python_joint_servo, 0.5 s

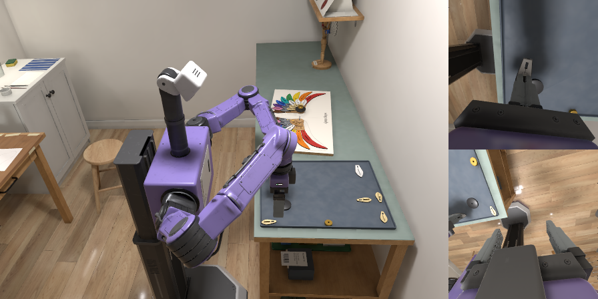R joints 152 51 65 112 -3 -125 100, 376 -196 1152, 0 0 -100, 0 -100 0, 94. L joints 102 50 84 128 65 106 128, 378 131 931, 0 -1 -100, 100 -9 0, 5. Torso joints 691. Base. Camera 331 -945 1893, -11 80 -59, 99 9 -6
right.servo_j([2.650, 0.891, 1.130, 1.951, -0.054, -2.183, 1.745])
right.gripper.move(0.094)
left.servo_j([1.785, 0.881, 1.465, 2.232, 1.126, 1.851, 2.237])
left.gripper.move(0.005)
torso.move(0.691)
base.move(0.000, 0.000, 0.000)

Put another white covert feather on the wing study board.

right.servo_j([2.649, 0.890, 1.130, 1.951, -0.054, -2.183, 1.745])
left.servo_j([1.906, 1.256, 1.324, 2.098, 1.064, 1.933, 1.735])
left.gripper.move(0.000)
